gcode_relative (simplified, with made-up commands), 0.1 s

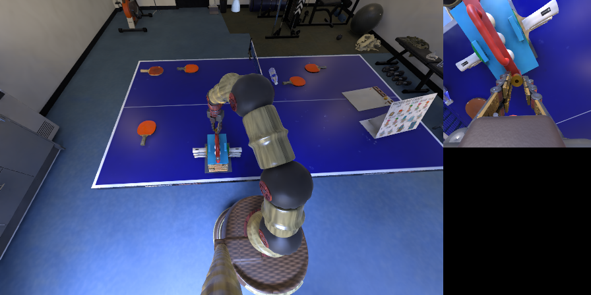R 645 195 229, 0 0 -100, 45 90 0, 25. Base. Head -3 60. Camera 46 192 1037, 49 -3 -87, -5 -100 0

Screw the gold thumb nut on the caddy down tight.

G91 G1 X0.0 Y0.0 Z0.0 A0.0 B0.0 C-11.6 S19.6
